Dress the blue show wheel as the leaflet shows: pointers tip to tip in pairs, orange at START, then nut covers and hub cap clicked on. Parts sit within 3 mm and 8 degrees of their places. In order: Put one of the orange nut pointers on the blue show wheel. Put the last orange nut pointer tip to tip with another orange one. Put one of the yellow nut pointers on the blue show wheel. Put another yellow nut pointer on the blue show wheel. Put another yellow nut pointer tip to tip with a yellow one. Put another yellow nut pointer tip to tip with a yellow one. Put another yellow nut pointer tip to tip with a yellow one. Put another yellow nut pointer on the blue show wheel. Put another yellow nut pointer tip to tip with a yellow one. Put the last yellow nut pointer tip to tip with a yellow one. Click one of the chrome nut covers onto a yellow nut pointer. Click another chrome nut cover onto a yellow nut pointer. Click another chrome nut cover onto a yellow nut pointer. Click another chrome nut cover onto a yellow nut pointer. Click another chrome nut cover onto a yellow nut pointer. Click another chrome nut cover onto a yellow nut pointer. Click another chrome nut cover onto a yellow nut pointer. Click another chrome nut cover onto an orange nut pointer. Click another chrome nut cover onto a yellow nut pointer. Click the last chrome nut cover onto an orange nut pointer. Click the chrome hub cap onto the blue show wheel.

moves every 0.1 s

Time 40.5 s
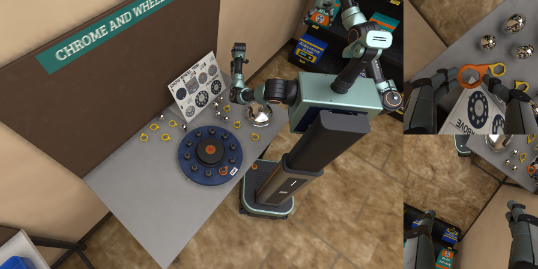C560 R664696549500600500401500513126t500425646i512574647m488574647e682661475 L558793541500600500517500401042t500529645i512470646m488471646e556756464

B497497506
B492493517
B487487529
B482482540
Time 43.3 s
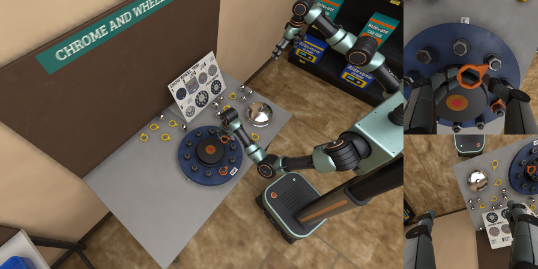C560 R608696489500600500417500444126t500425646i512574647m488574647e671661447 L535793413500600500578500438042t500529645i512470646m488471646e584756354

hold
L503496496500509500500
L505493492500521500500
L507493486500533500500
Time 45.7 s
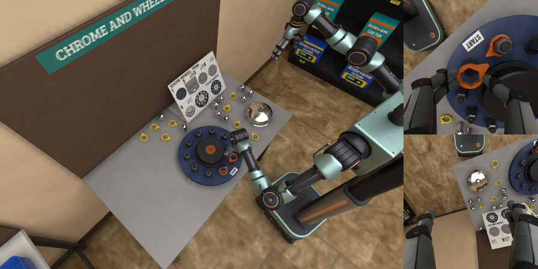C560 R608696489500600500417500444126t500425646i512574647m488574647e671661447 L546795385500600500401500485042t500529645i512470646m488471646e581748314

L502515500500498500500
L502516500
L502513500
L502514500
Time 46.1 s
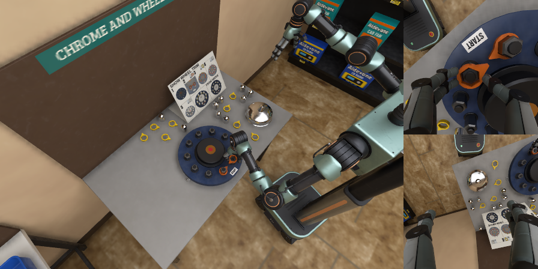C560 R608696489500600500417500444126t500425646i512574647m488574647e671661447 L546802385500600500401500484042t500530645i512471646m488471646e584752315

L501516499
L501515499
L502510500t500492498i500507499m500507499
L502505500t500497500i500502500m500502500
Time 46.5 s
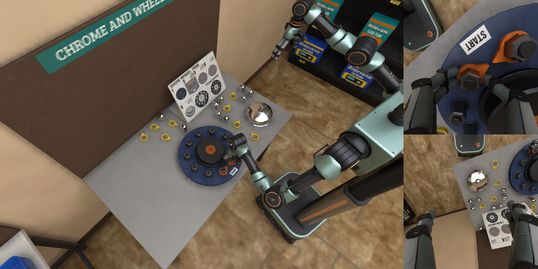C560 R608696489500600500417500444126t500425646i512574647m488574647e671661447 L546808385500600500401500483042t500530645i512470646m488471646e587755316

Lt500501500i500499500m500499500
Lt500502500i500498500m500498500
Lt500503500i500496500m500496500
Lt500503500i500496500m500496500
L501499499i500498500
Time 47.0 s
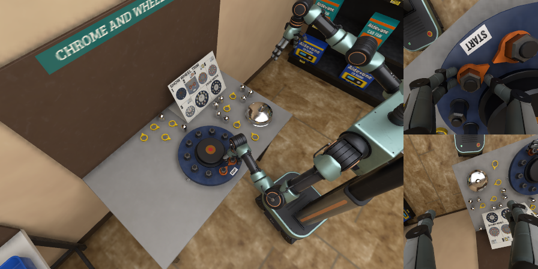C560 R608696489500600500417500444126t500425646i512574647m488574647e671661447 L546808385500600500401500483050t500534646i512467646m488467646e587755317

Lt500502500i500499500
hold
Li500499500
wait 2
L501487500t500505500i500495500m500495500
L501473501500499501500
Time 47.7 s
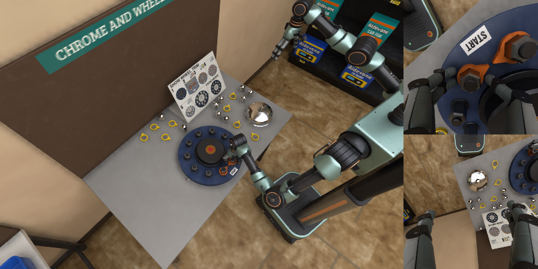C560 R608696489500600500417500444126t500425646i512574647m488574647e671661447 L546807385500600500401500484054t500536646i512465646m488465646e586755316

L502460506501495503500
L505455513503491504500
L508470531505487505500
L511489548506484505500
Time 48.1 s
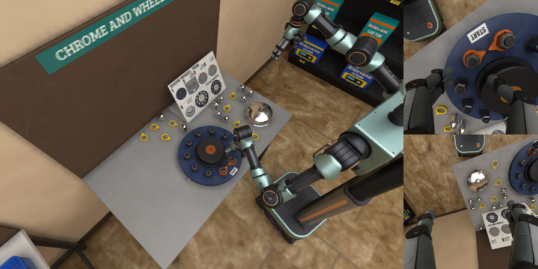C560 R608696489500600500417500444126t500425646i512574647m488574647e671661447 L547791392494600504404495471061t500540646i512461646m488461646e583753319

L513498558506483504500
L513500558506482502500
L512499557505482500500
L512499557504482499500
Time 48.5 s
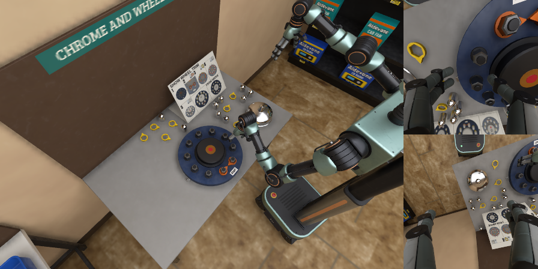C560 R608696490500600500417500444126t500425646i512574647m488574647e671661447 L552791417490599510415496447061t500540646i512461646m488461646e596765348

L512499557502483497500
L512499558500483495500
L511498558498482495500
L511501554497483495500
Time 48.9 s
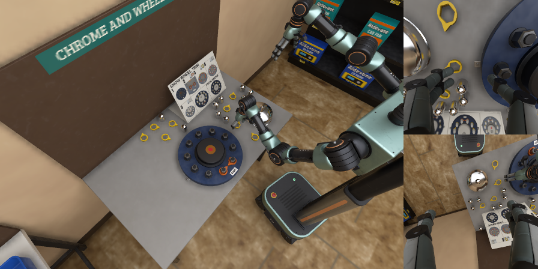C560 R608696489500600500417500444126t500425646i512574647m488574647e671661447 L557791442494600507432501426061t500540646i512461646m488461646e604760376

L509511540496485495500
L506522525495487496500
L503524510497492497500
L501518501499496499500
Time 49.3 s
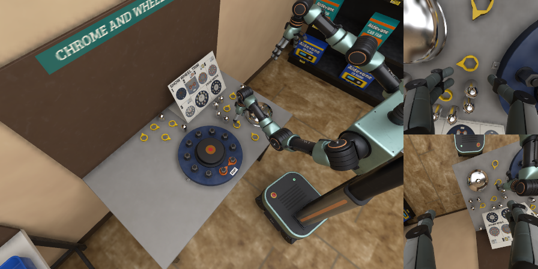C560 R608696490500600500417500444126t500425646i512574647m488574647e671661447 L559799455500600500447500415061t500540646i512461646m488461646e604751389

L500510498500498500500
hold
hold
hold
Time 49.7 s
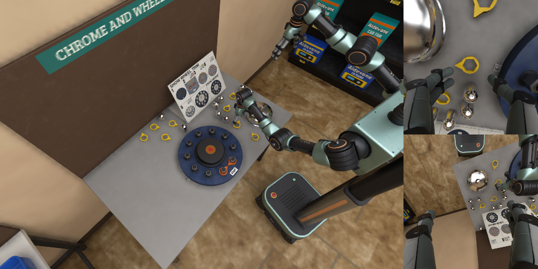C560 R608696489500600500417500444126t500425646i512574647m488574647e671661447 L559802454500600500448500414061t500540646i512461646m488461646e603751388

hold
hold
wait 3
L501499498
hold
